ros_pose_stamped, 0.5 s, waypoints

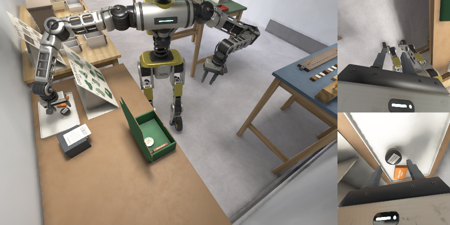R 245 -631 68, -30 -8 -95, 25 -97 0, 68. L 307 204 191, 1 -24 -97, -28 -93 23, 41. Base. Camera 960 -174 806, -60 15 -79, 20 98 3
right_pose: {position: {x: 0.2448, y: -0.6315, z: 0.0682}, orientation: {x: 0.980, y: 0.123, z: -0.154, w: 0.020}}
right_gripper: {position: 0.0679}
left_pose: {position: {x: 0.3068, y: 0.2039, z: 0.1912}, orientation: {x: 0.983, y: -0.141, z: 0.021, w: 0.119}}
left_gripper: {position: 0.0407}
base: {forward: 0.0000, left: 0.0000, turn_left: 0.000}

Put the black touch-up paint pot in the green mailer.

right_pose: {position: {x: 0.2457, y: -0.6318, z: 0.0215}, orientation: {x: 0.980, y: 0.123, z: -0.153, w: 0.021}}
left_pose: {position: {x: 0.3074, y: 0.2040, z: 0.1913}, orientation: {x: 0.983, y: -0.141, z: 0.021, w: 0.119}}
